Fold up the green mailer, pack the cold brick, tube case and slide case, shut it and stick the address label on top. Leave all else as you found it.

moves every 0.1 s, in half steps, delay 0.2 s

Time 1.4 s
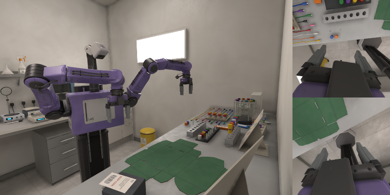C508 R463559454500600500418500443094e385499422 L581545577500600500418500443094e509486534

hold
B497500495
B488500483
B476501465
R493498503 L494496502 B465502449
L492494501 B458502439
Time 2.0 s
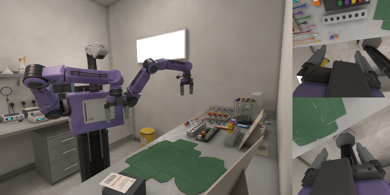C508 R460559454500600500416500446094e383499424 L582545574500600500416500446094e508486534

L496496500 B453503434
B453503432
B456503437
L502502499 B463502448
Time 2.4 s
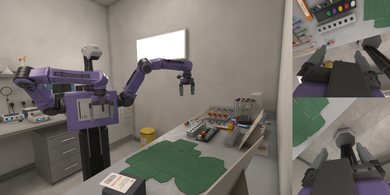C508 R436559462500600500407500463094e357499444 L578544557500600500407500463094e500486531

L502502499 B472501461
L502502499 B483501477
B493500494
R505502496 L504502498 B497500512
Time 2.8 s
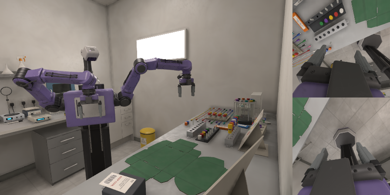C508 R419559472500600500403500476094e337499468 L574544545500600500403500476094e492486530

B494500530
L500500506 B489500546
R502496510 L499500513 B485500559
L499500513 B483499567
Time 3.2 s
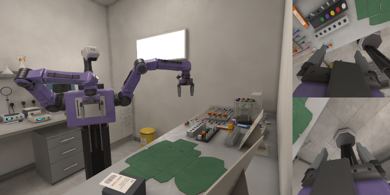C508 R423559474500600501404500472094e338499469 L574545555500600501404500472094e492486535

B482499570
B483499566
B485499558
B488500546
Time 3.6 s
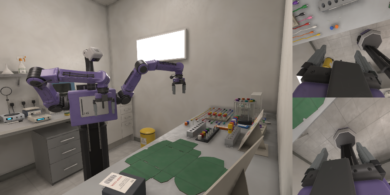C508 R437559490500600500411500454094e354499467 L568545599500600500411500453094e492486561

L498498496 B492500530
B498500514
R500502494 L501498491 B507500512
B519501524
